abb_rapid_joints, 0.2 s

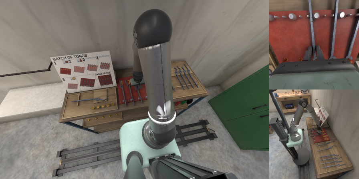R joints -15 26 -11 131 12 24 -10, 417 31 24, 0 0 -100, -6 100 0, 16. Torso joints 508. Base. Camera 0 137 685, 52 -10 -85, -19 -98 0
MoveAbsJ [-14.8,26.5,-11.2,130.7,12.0,23.6,-9.8], vmax, fine, tool0;
g_MoveTo 16.3;
Set_torso [508.1];
Set_base [0.0,0.0,0.0];

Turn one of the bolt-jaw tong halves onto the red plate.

MoveAbsJ [-14.8,26.5,-11.2,130.6,12.0,23.8,-9.8], vmax, fine, tool0;
g_MoveTo 28.1;
